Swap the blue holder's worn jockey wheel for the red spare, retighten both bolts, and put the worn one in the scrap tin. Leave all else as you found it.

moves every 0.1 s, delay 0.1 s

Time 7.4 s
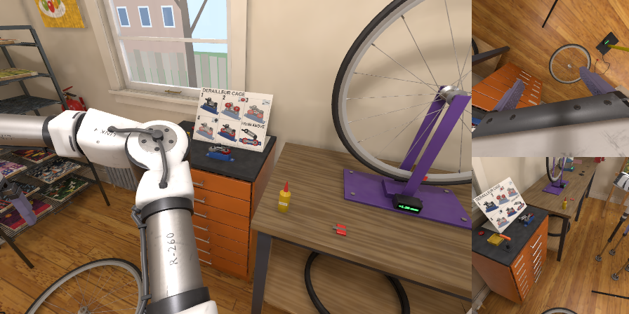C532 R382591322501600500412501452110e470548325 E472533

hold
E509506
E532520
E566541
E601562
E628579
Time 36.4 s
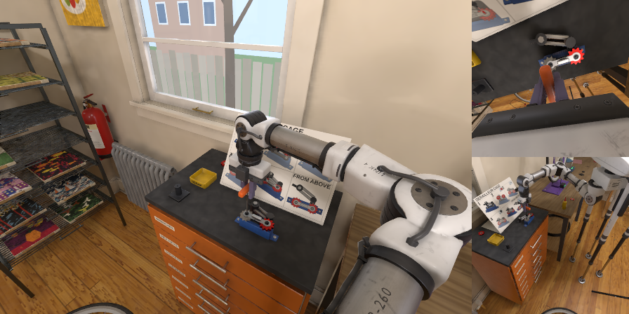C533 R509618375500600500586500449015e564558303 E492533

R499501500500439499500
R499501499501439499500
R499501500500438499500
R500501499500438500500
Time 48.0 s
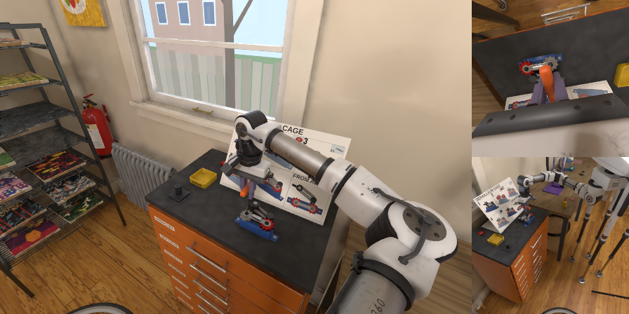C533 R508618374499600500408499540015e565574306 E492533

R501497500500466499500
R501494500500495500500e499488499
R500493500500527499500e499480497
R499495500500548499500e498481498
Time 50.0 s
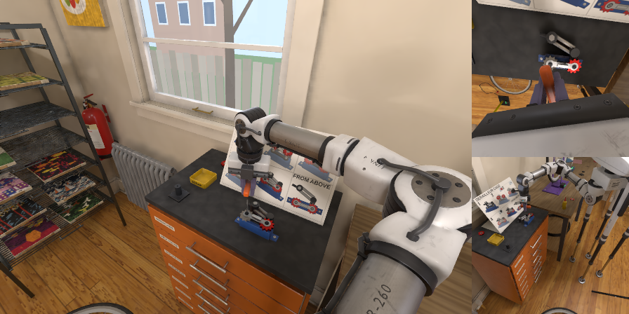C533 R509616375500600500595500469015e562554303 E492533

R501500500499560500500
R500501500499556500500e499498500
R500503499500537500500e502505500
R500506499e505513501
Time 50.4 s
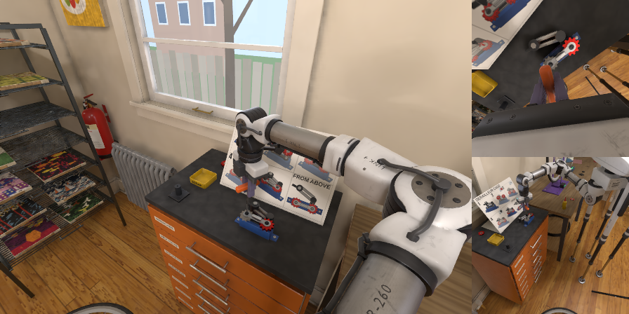C533 R509616375500600500541500409015e563556303 E492533

R501505500500503500500
hold
hold
hold
hold
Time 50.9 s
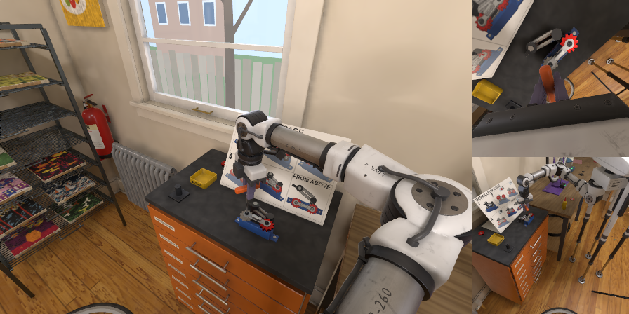C533 R509618375499600500539500408015e564558303 E492533

R500500500500476499500
R500501501500452499500
R499501501500439499500
R500501501500439500500
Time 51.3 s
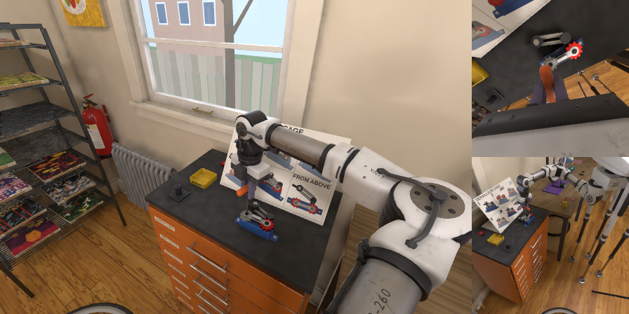C533 R509618375500600499573500432015e564560304 E492533

R500501500500439500500
R500501500500439500500
R499501499501438499500
R499501499501438499500
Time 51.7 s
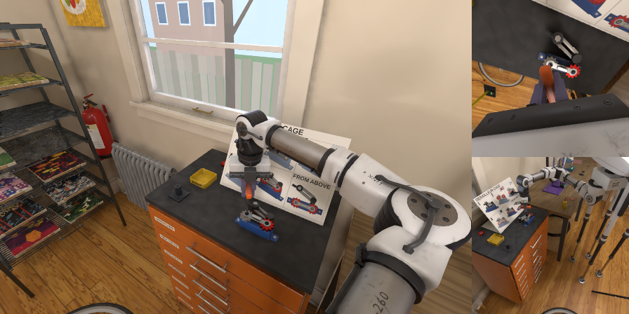C533 R509618375499600499599501512015e565565305 E492533

R499501499500439499500
R499501500499439499500e500512503
R500501498500439499500
R500501498500438500500
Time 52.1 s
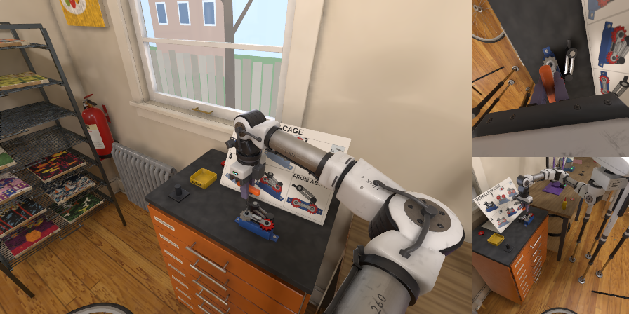C533 R508617375500600500545500589015e565570306 E492533

R501501498500438500500
R500501499499439499500
R501501499499439499500
R501501498500439499500
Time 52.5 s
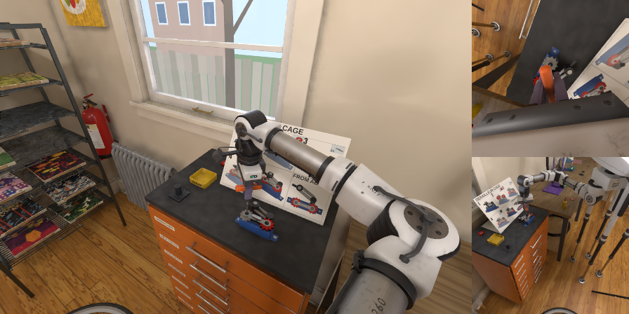C533 R508617375500600500472500596015e565572306 E492533

R501501499500439499500
R501501499500438499500e500499500
R501500500499438499500e499493500
R501500499500443499500
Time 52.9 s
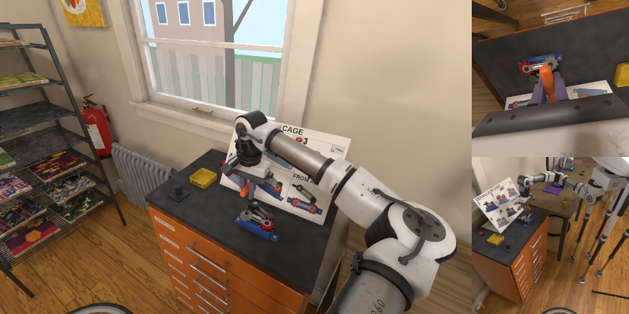C533 R508618374499600500408499540015e565574306 E492533

R501497499500467499500
R500494499500496499500
R500493500499527500500
R500495500499547500500
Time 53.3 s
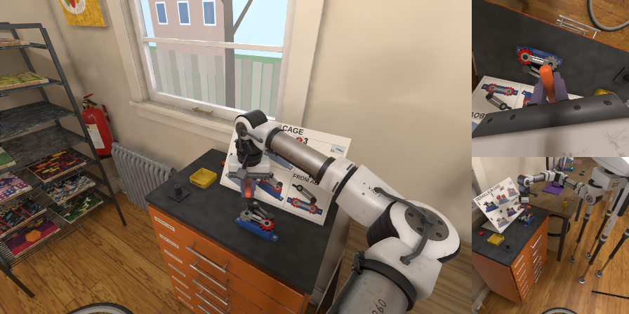C533 R509616374500600500401500516015e565572306 E492533

R499500501500558500500
R499501502500560500500
R499500501500560501500
R500500500500560501500
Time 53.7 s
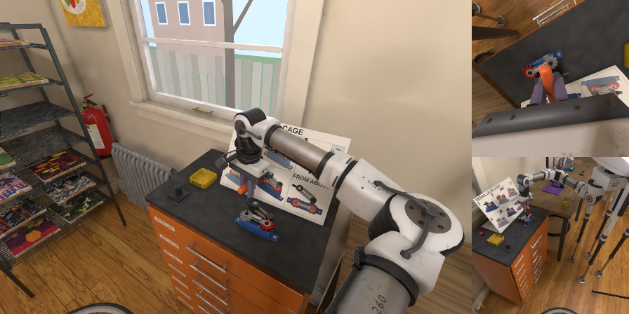C533 R508616375500600499437501578015e565569306 E492533

R499499501500560500500
R500499501500560500500
R500500501500560500500
R500500501500561500500
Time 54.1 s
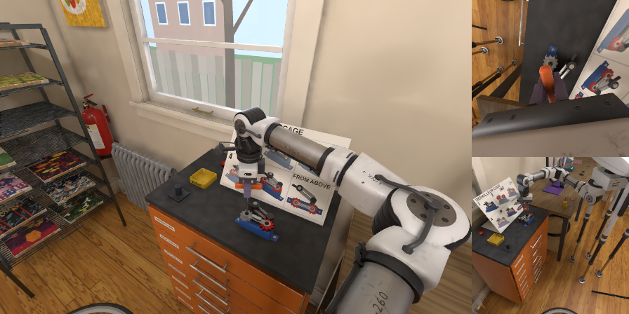C533 R508616375500600500517500599015e564565305 E492533

R500500501500561500500e499495499
R500500501500560500500
R502500500500560501500
R501499501500560500500
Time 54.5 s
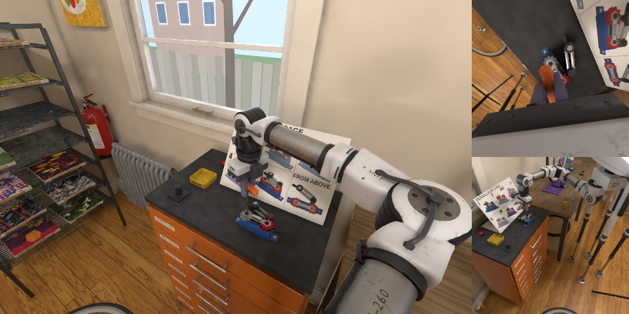C533 R508616375500600499585500552015e564562304 E492533

R501500500500560500500
R500500500500560500500
R501500500500561500500
R501499499500561500500e499492497
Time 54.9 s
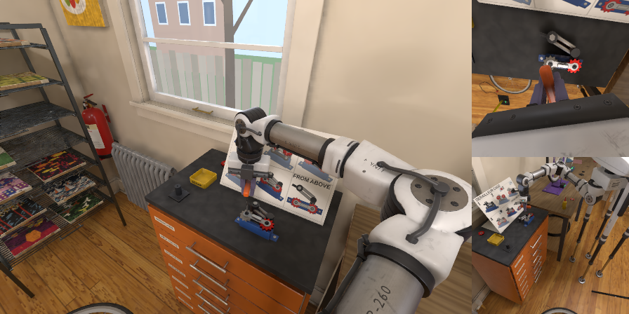C533 R509616375500600500595500470015e563556303 E492533

R501500499500560500500e502505500
R501501499500556501500e503507500
R501504500500537501500
R501505500500515500500
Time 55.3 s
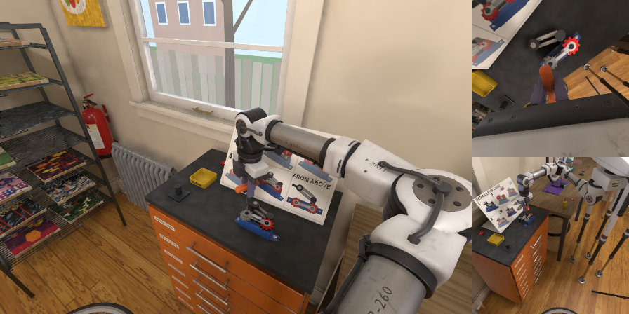C533 R509616375500600500544500410015e563556303 E492533

R500505499
hold
hold
R501500500500476500500
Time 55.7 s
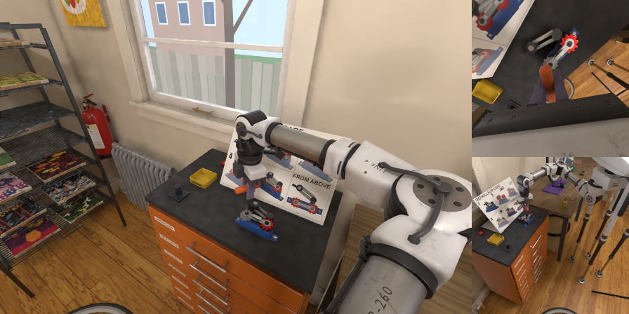C533 R509618375500600500539500408015e563556302 E492533

R500500501500452500500
R499500501500440499500
R499500501500439499500
R499500501500439499500
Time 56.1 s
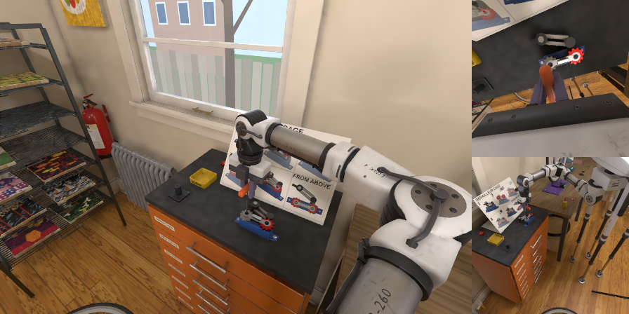C533 R509617375500600500586500450015e564559303 E492533

R500500500500439500500e502516504
R500500500500439500500
R499500500500438500500
R499500500500438499500
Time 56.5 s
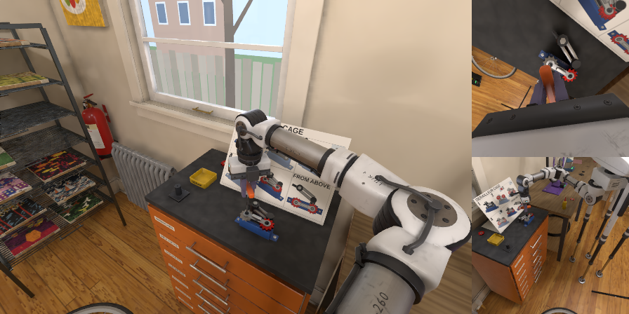C533 R509617375499600500594501533015e565565305 E492533

R499500498501439499500
R500500499500439500500
R500500499500439500500
R501500499500439500500
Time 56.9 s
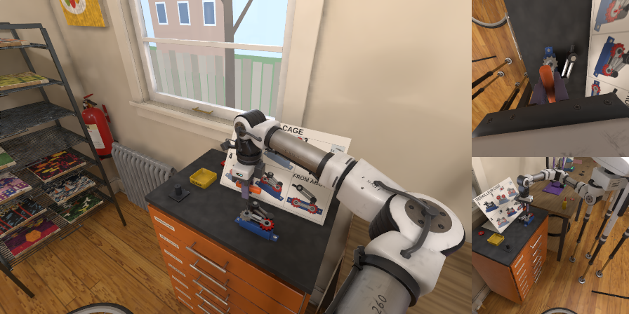C533 R508617375500600500525500597015e565570306 E492533

R500500499500438499500
R500500499500438499500
R501500499500439499500
R502500499500439500500
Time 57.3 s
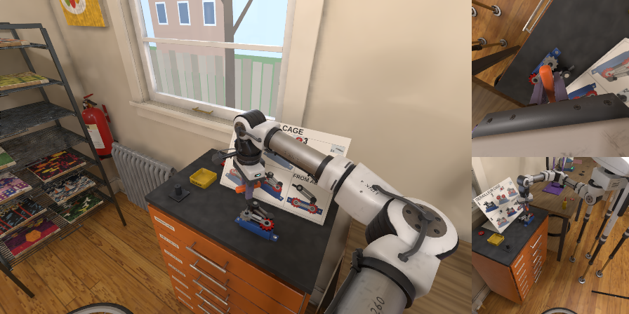C533 R508617375500600500451500587015e565572306 E492533

R502500499500439500500
R501500499500438499500e500495499
R501500500500443499500
R501497500500467499500
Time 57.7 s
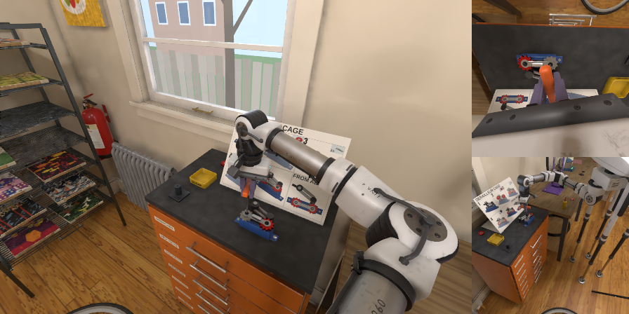C533 R509617374499600500401499510015e566573306 E492533

R500494500500496499500
R500493500500526499500
R500495500500547500500
R498500500500558500500
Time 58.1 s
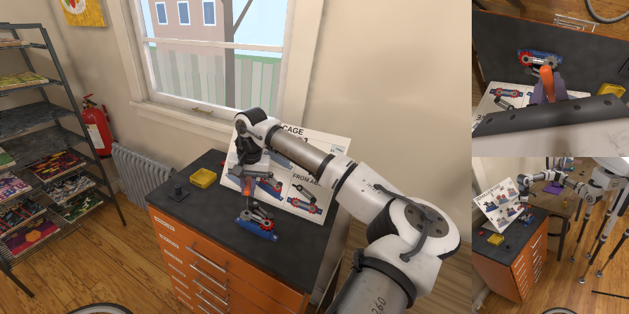C533 R509615374500600500403500525015e565571306 E492533

R498501501500560500500
R499500501500560501500e499486497
R500499501500561501500
R501499501500561501500
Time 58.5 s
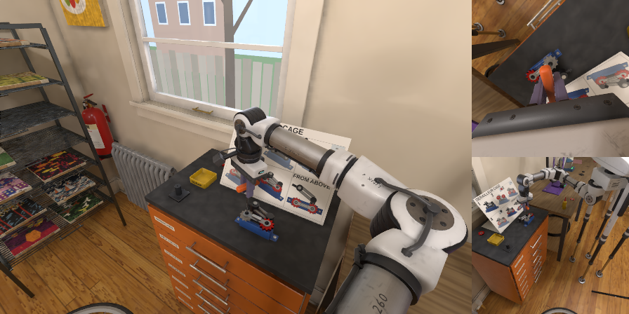C533 R508615375500600500465500594015e564565305 E492533

R499500501500560500500
R500500501500560500500
R500500501500560500500e499494499
R501500500500560501500e500498499
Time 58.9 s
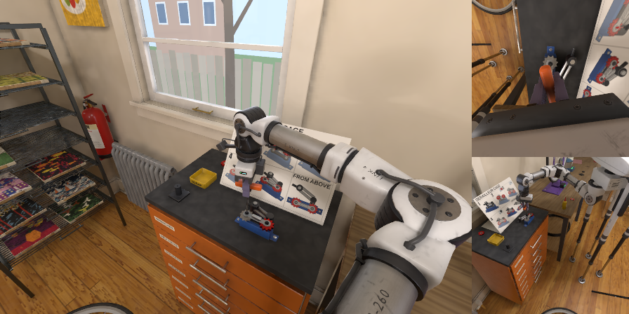C533 R508616375500600500538500593015e564562304 E492533

R500500501500560500500
R501500500500561500500
R501499500500561500500
R502500500500560501500
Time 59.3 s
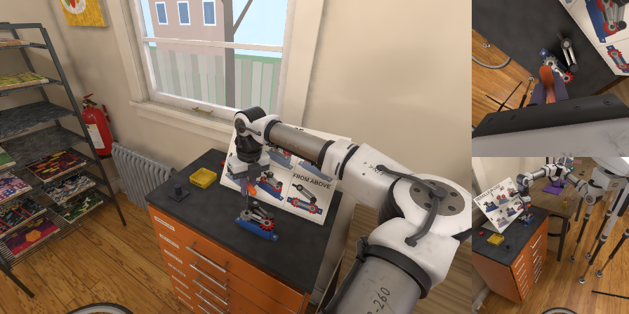C533 R509615375500600500598500522015e563557303 E492533

R501500501500560500500
R501500500499560500500e498493499
R500499499500560500500e501503501
R501500499500560501500e503506500
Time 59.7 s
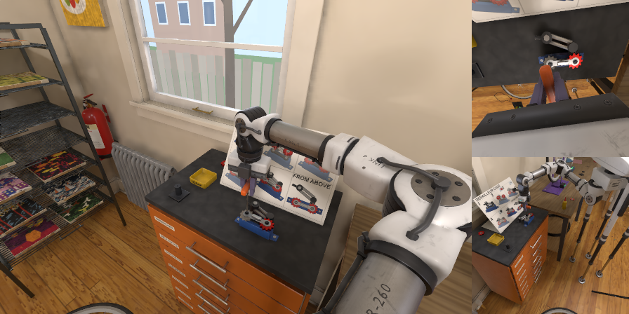C533 R509616375500600500581500441015e562555303 E492533

R501501499500557500500
R501503499500537500500
R500505500500515500500
R500505500
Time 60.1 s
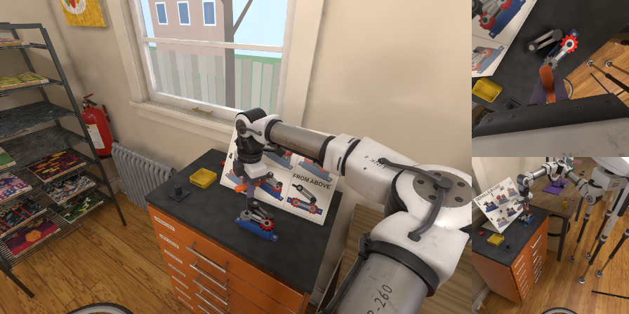C533 R509616375500600500539500408015e562554302 E492533

hold
hold
hold
R500501501500476500500e502510503
R500501501500452500500
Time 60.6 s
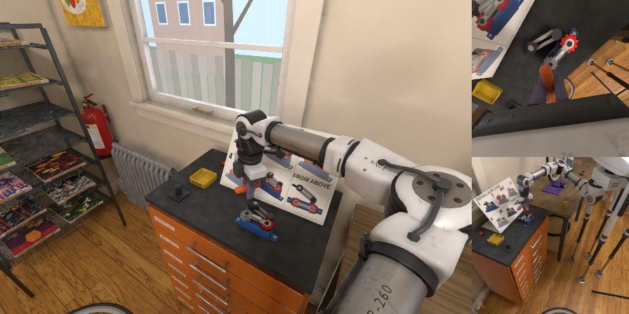C533 R509617375500600500539500408015e563554302 E492533

R499501501500440499500
R499501500501439499500
R500501500501438500500
R500501500500438500500
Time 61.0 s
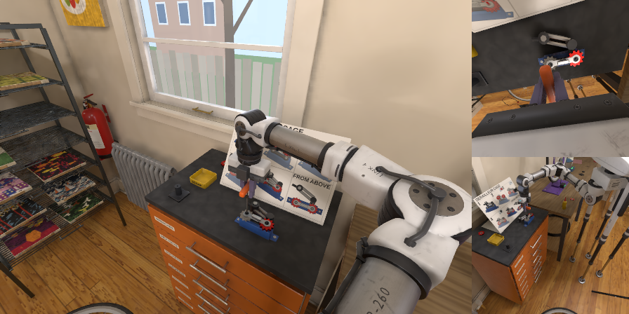C533 R509617375500600500591499459015e564560304 E492533

R500501500500438500500
R499501500500439499500
R499501500500439499500
R499501499500439499500
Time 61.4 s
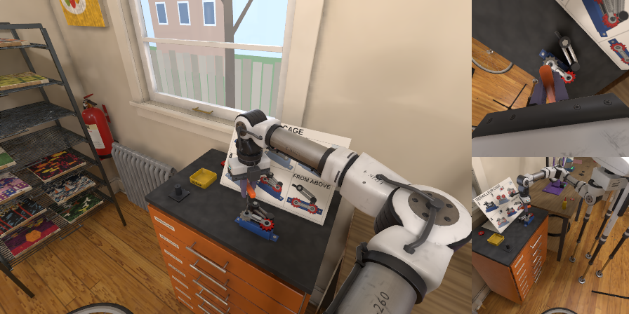C533 R508617375500600500590500543015e565565305 E492533

R500501499500439500500
R500501499500438500500
R501501499500438500500
R500501499500439499500
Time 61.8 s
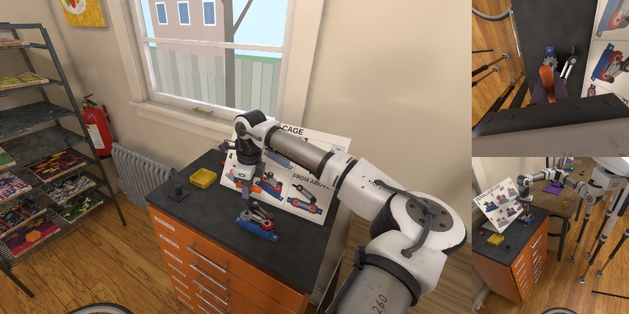C533 R508617375500600500525500597015e565569305 E492533

R500501499500439499500
R501501499500439499500
R501501499500438499500e501511501
R501501499500438499500
